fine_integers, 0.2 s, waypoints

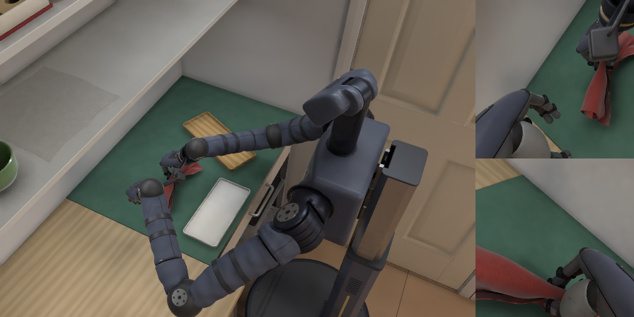R 605 13 835, 1 0 -100, 100 0 1, 0, tips 14 31 124, 24 47 124, 8 46 125, -10 43 56, -22 42 51. L 570 197 920, 0 0 -100, -87 50 0, 48, tips 15 -15 125, 23 -78 126, 6 -78 125, -10 -40 66, -22 -39 60. Base. Camera -54 845 2105, 29 -60 -74, -89 -45 2
60463,1262,83534,22131,22223,175,32,1422,3115,12358,2370,4666,12447,758,4628,12504,-1023,4313,5603,-2188,4157,5092,56999,19684,91955,15752,-27178,-31,4813,1505,-1526,12466,2333,-7840,12574,646,-7840,12515,-968,-4006,6628,-2172,-3943,5954,0,0,0

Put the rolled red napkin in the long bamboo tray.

60459,1321,84427,22117,22234,173,0,1622,4414,12057,2117,4093,12160,557,3972,12150,-1036,4342,5589,-2148,4154,5089,56976,19693,91948,15754,-27182,-37,4806,1484,-1478,12463,2332,-7855,12576,648,-7845,12513,-975,-4020,6551,-2159,-3944,5965,1,0,-1
